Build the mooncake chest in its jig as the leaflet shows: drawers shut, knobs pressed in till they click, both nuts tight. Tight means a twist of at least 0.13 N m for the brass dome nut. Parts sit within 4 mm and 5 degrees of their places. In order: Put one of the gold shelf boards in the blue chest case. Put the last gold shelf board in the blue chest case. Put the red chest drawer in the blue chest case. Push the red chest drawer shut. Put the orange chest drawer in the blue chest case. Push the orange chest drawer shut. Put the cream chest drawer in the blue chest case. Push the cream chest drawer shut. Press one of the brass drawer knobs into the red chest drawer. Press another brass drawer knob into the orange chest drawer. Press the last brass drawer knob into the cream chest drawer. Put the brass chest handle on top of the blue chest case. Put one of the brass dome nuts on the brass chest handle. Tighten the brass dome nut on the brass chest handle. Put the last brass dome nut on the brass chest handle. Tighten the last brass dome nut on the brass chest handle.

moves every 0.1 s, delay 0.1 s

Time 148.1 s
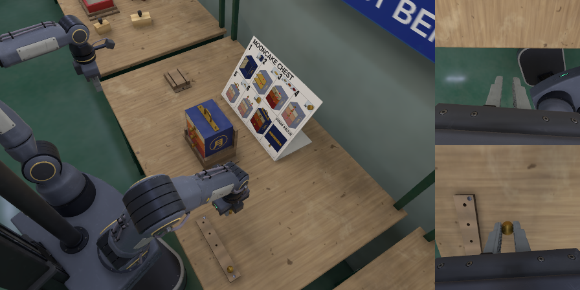C555 R513742355500600500574500567018e474633311 L397695448500600500543500410016e338630397

R495480541501464500500
R494475542501463500500
R492469542500464500500
R491466541500465500500
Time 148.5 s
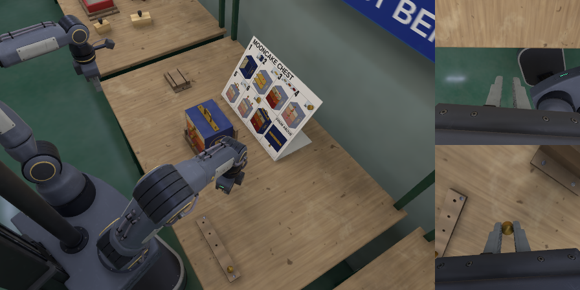C555 R511733372500600500530500595018e477634316 L397695448500600500543500410016e338630397

R490463540501467500500
R489462538501469500500
R488462537500469500500
R488462538500469500500
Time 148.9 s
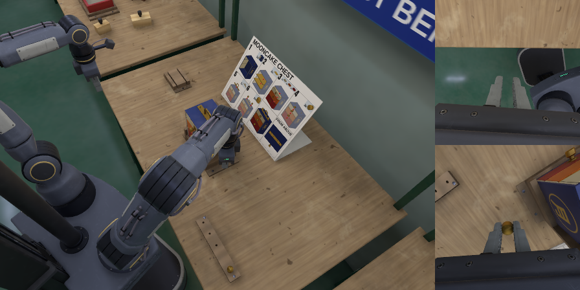C555 R507718389500600500484500599018e478635322 L397695448500600500543500410016e338630397

R488463539500469500500
R488465539501469500500
R488476537501470500500
R490488533500473500500
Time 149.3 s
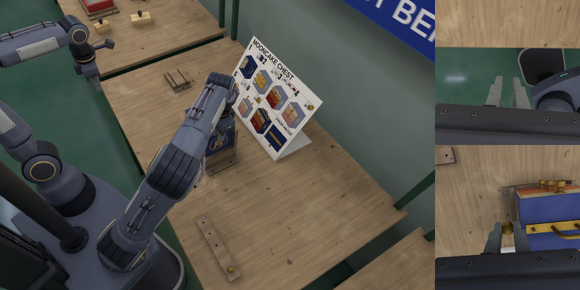C555 R503704405500600500443500582018e480638332 L397695448500600500543500410016e337630396

R493497521500482500500
hold
R499499499
hold
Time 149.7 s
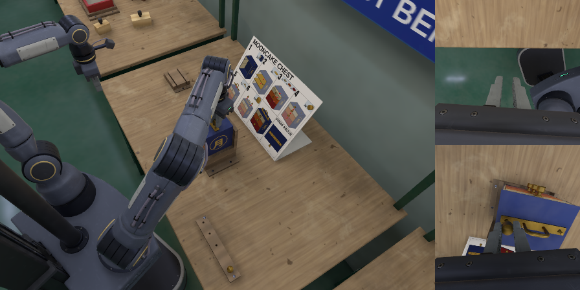C555 R501702413500600500427500568018e481640337 L397695448500600500543500410016e337630396

hold
hold
R500502499
R500505499
R500507499500500501500
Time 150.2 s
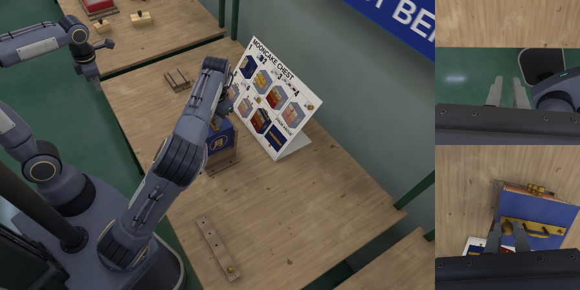C555 R501703413499600500427500568018e481640337 L397695448500600500543500410016e337630396

R500507499
R500507499
R500506499500504500500
R499505499499523500500
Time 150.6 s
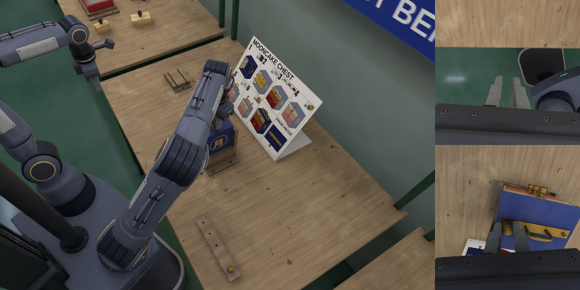C555 R501706413499600500427499569018e482640337 L397695448500600500543500410016e337630396

R499501500499543499500
R499501500499555499500
R500501500500558500500
R500501500500558500500
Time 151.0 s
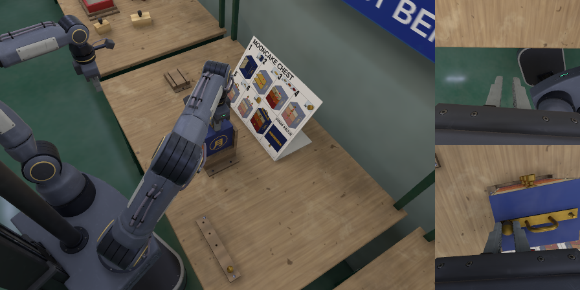C555 R501706413499600500478500598018e479639338 L397695448500600500543500410016e338630397

R500501500499559500500
R500501500499559500500
R500501500499558499500
R500501500499559499500
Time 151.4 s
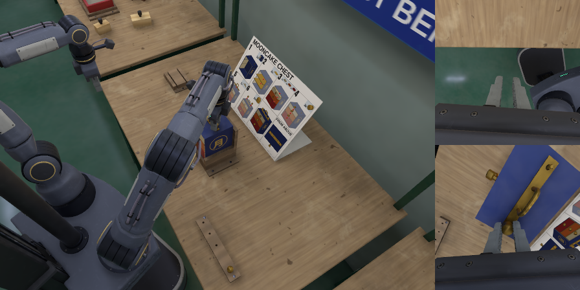C555 R501706413498600500556501583018e475637340 L397695448500600500543500410016e338630397

R500501500499558500500
R500501500500557500500
R500501500500558500500
R500501500499559500500
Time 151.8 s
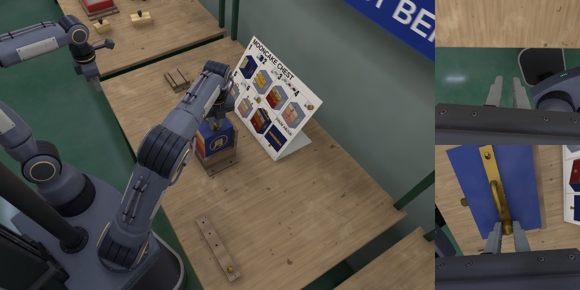C555 R501706413499600500599501516018e472636341 L397695448500600500543500410016e338630397

R500501500499559500500
R500501500499559500500
R500501500499558499500e486497508
R500501500499558499500
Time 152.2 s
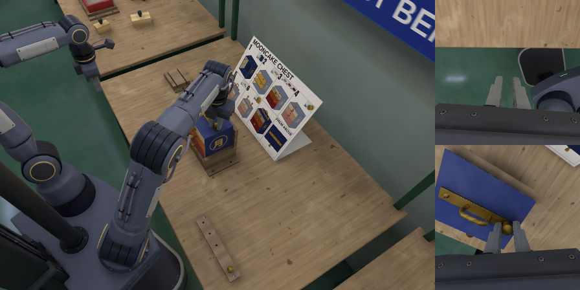C555 R501706413498600500579501439018e467635344 L397695448500600500543500410016e338630397

R500501500500559499500
R500501500500558500500
R500501500499557500500
R500501500499558499500
